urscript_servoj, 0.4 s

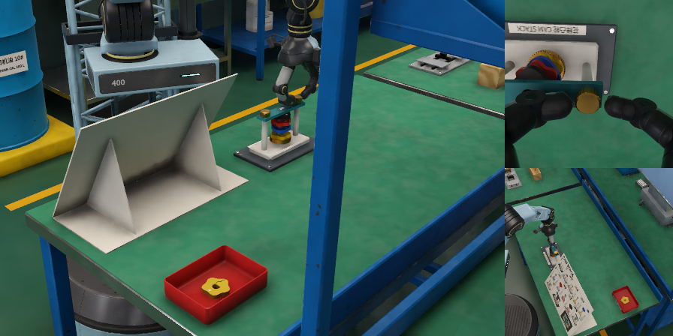R joints 3 28 57 123 -33 44 -41, 430 367 978, 0 3 -100, -43 90 3, 31, tips 0 -28 157, 30 124 157, 0 26 160, -30 123 159. Torso joints 484. Base. Camera 1905 -309 1640, -83 31 -47, 34 94 2
servoj([0.0558, 0.4950, 0.9926, 2.1544, -0.5770, 0.7643, -0.7137])
rq_move(204)
set_thumb([0.000, -0.028, 0.157])
set_index([0.030, 0.124, 0.157])
set_middle([0.000, 0.026, 0.160])
set_ring([-0.030, 0.123, 0.159])
set_torso([0.484])
set_base([0.000, 0.000, 0.0000])

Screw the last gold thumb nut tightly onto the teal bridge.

servoj([0.1749, 0.6391, 1.1904, 2.1426, -0.7552, 0.8867, -1.3810])
rq_move(203)
set_thumb([0.000, -0.029, 0.158])
set_index([0.030, 0.125, 0.157])
set_middle([0.000, 0.025, 0.160])
set_ring([-0.030, 0.126, 0.156])
set_base([0.000, 0.000, 0.0004])
